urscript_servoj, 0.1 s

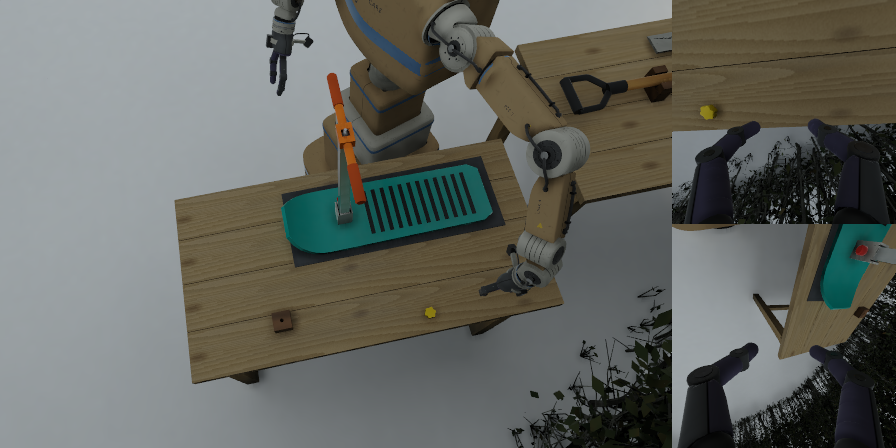R joints 79 20 -87 132 -84 -41 120, 345 -64 235, 43 36 -83, 13 88 45, 60, tips 0 -38 146, 0 38 147. L joints 32 96 -90 65 -31 31 53, 114 717 107, 7 -7 -100, -93 36 -9, 56, tips 0 36 146, 0 -36 146. Torso joints 507. Base. Camera 634 781 1379, -18 -32 -93, -86 50 -1
servoj([1.3774, 0.3576, -1.5150, 2.3043, -1.4583, -0.7218, 2.0901]) # right
rq_move(134) # right
set_thumb([0.000, -0.038, 0.146]) # right
set_index([0.000, 0.038, 0.147]) # right
servoj([0.5544, 1.6772, -1.5760, 1.1348, -0.5446, 0.5451, 0.9314]) # left
rq_move(143) # left
set_thumb([0.000, 0.036, 0.146]) # left
set_index([0.000, -0.036, 0.146]) # left
set_torso([0.507])
set_base([0.000, 0.000, 0.0000])

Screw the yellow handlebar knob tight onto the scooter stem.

set_index([0.000, 0.038, 0.146]) # right
servoj([0.5278, 1.6101, -1.5531, 1.0557, -0.5885, 0.4863, 0.8446]) # left
rq_move(141) # left
set_thumb([0.000, 0.037, 0.146]) # left
set_index([0.000, -0.037, 0.146]) # left
